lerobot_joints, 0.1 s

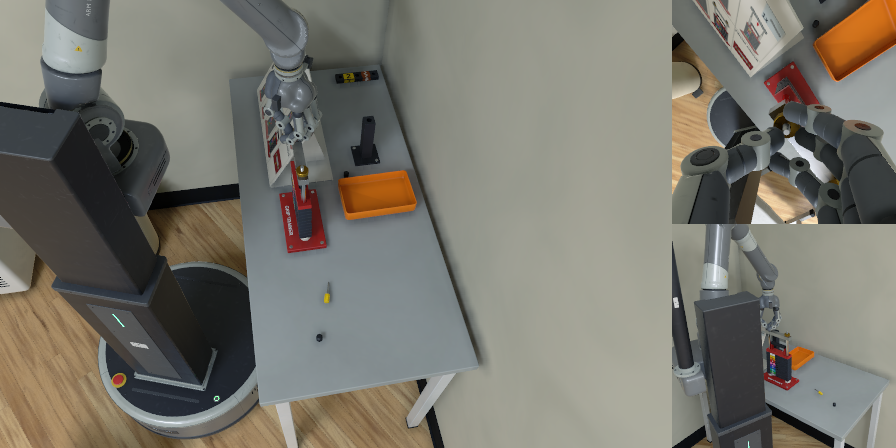R joints 39 16 -21 127 -2 45 29, 280 -349 1061, 1 0 -100, -30 -95 -1, 11, tips 0 -12 171, 30 8 176, 0 22 179, -30 -6 171. Torso joints 874. Base. Camera -561 -576 1981, 54 7 -84, 17 -99 3
{"j1.pos": 38.8, "j2.pos": 16.2, "j3.pos": -21.2, "j4.pos": 126.7, "j5.pos": -1.6, "j6.pos": 44.9, "j7.pos": 28.6, "grip.pos": 7, "thumb_x.pos": 0.0, "thumb_y.pos": -11.7, "thumb_z.pos": 171.2, "index_x.pos": 30.3, "index_y.pos": 7.9, "index_z.pos": 175.6, "middle_x.pos": 0.0, "middle_y.pos": 22.2, "middle_z.pos": 179.0, "ring_x.pos": -30.3, "ring_y.pos": -5.6, "ring_z.pos": 171.4, "t1.pos": 873.8, "forward.pos": 0.0, "left.pos": 0.0, "turn_left.pos": 0.0}

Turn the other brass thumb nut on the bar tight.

{"j1.pos": 38.6, "j2.pos": 16.7, "j3.pos": -21.4, "j4.pos": 127.0, "j5.pos": -1.5, "j6.pos": 43.9, "j7.pos": 29.8, "grip.pos": 0, "thumb_x.pos": 0.0, "thumb_y.pos": -14.7, "thumb_z.pos": 172.2, "index_x.pos": 30.3, "index_y.pos": 14.9, "index_z.pos": 176.6, "middle_x.pos": 0.0, "middle_y.pos": 16.2, "middle_z.pos": 176.0, "ring_x.pos": -30.3, "ring_y.pos": 13.5, "ring_z.pos": 176.4, "t1.pos": 873.3, "forward.pos": 0.0, "left.pos": 0.0, "turn_left.pos": 0.0}
